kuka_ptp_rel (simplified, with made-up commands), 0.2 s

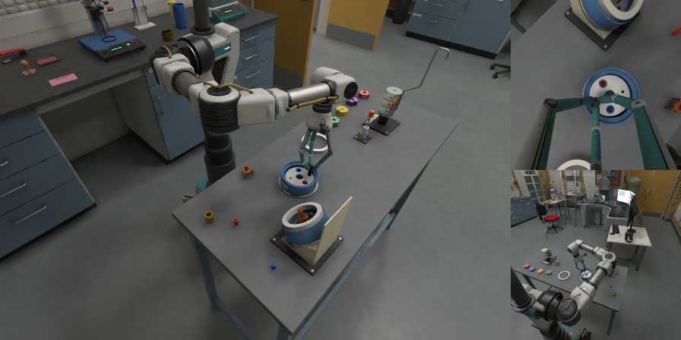R joints 101 21 -96 91 -95 97 60, 544 -43 75, 13 -24 -96, -98 -16 -9, 10, tips 0 -11 199, 10 6 199, -10 6 199. Torso joints 315. Base. Camera 855 -701 767, -46 53 -71, 76 65 0

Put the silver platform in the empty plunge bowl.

PTP_REL {A1 -0.16, A2 -0.31, A3 0.01, A4 -0.64, A5 0.24, A6 0.30, A7 1.52}
GRIP(0.0)
